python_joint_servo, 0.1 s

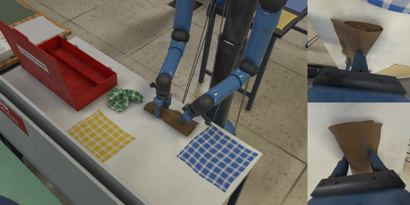R joints -25 4 83 0 -87 -65, 423 -55 15, 0 0 -100, -100 -1 0, 62. L joints -6 -3 93 29 -87 -85, 417 76 54, 1 -48 -88, 100 1 0, 0. Torso joints 828. Base. Camera 1336 678 1305, -52 -45 -72, -68 74 3
right.servo_j([-0.437, 0.076, 1.440, 0.000, -1.520, -1.140])
right.gripper.move(0.062)
left.servo_j([-0.098, -0.049, 1.616, 0.499, -1.514, -1.480])
left.gripper.move(0.000)
torso.move(0.828)
base.move(0.000, 0.000, 0.000)

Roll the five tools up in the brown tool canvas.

right.servo_j([-0.437, 0.078, 1.434, -0.003, -1.511, -1.135])
right.gripper.move(0.057)
left.servo_j([-0.098, -0.048, 1.614, 0.499, -1.514, -1.480])
